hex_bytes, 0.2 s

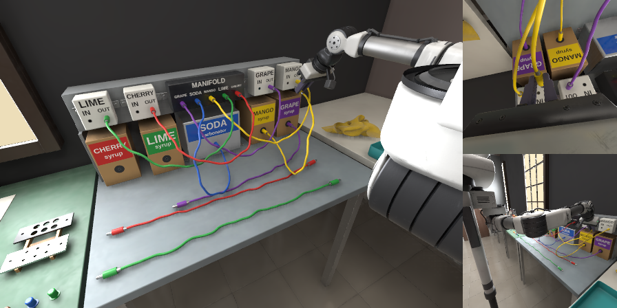R 254 243 823, -28 77 57, -89 0 -45, 14. Base. Camera 499, -3 54 84, 100 5 0

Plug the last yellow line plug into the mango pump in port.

70C7968FE832805833FFF800800800
